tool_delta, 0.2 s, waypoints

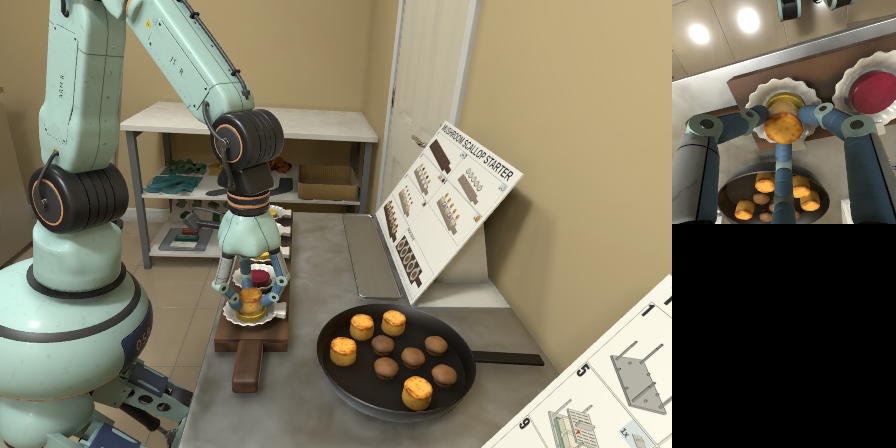R -110 399 579, 0 100 0, 65 0 76, 34, tips 0 -25 146, 21 12 146, -22 12 146. Base. Camera 466, 3 42 91, 100 -7 0

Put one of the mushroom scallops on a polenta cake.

R500500500500500500504t500497500i503501500m497502500 B500500500
